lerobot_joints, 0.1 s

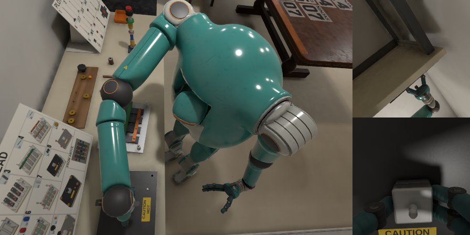R joints 91 -1 -74 53 -105 82 13, 452 156 811, 0 0 -100, -53 -85 0, 34, tips 0 -24 145, 12 27 146, -12 27 146. L joints -12 4 36 26 -42 103 -107, 102 323 610, 97 -19 14, 7 81 58, 126, tips 0 75 145, 12 -74 147, -12 -74 147. Torso joints 468. Base. Camera 398 233 1544, -35 -36 -86, -84 53 12
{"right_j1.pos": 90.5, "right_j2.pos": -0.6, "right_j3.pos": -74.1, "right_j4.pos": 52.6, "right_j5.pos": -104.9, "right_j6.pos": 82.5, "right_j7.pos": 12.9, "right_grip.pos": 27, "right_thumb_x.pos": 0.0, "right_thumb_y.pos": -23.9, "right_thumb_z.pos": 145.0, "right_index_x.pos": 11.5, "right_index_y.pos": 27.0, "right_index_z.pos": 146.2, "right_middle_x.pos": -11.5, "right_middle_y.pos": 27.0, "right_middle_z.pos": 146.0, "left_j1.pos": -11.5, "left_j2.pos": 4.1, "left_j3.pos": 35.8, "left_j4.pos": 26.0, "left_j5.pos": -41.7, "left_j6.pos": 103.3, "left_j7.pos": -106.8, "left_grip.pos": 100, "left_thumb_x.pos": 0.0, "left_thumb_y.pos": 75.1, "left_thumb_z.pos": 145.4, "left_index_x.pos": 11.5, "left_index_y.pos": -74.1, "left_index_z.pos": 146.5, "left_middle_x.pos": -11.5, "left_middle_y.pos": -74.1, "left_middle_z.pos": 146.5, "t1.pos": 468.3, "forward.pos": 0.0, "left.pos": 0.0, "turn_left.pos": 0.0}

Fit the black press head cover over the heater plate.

{"right_j1.pos": 91.9, "right_j2.pos": 1.6, "right_j3.pos": -73.1, "right_j4.pos": 56.7, "right_j5.pos": -104.0, "right_j6.pos": 84.5, "right_j7.pos": 14.8, "right_grip.pos": 15, "right_thumb_x.pos": 0.0, "right_thumb_y.pos": 3.3, "right_thumb_z.pos": 132.7, "right_index_x.pos": 11.5, "right_index_y.pos": 4.0, "right_index_z.pos": 138.6, "right_middle_x.pos": -11.5, "right_middle_y.pos": 5.2, "right_middle_z.pos": 138.6, "left_j1.pos": -11.5, "left_j2.pos": 4.1, "left_j3.pos": 35.8, "left_j4.pos": 25.8, "left_j5.pos": -41.7, "left_j6.pos": 103.3, "left_j7.pos": -106.9, "left_grip.pos": 100, "left_thumb_x.pos": 0.0, "left_thumb_y.pos": 75.1, "left_thumb_z.pos": 145.4, "left_index_x.pos": 11.5, "left_index_y.pos": -74.1, "left_index_z.pos": 146.5, "left_middle_x.pos": -11.5, "left_middle_y.pos": -74.1, "left_middle_z.pos": 146.5, "t1.pos": 468.7, "forward.pos": 0.0, "left.pos": 0.0, "turn_left.pos": 0.0}
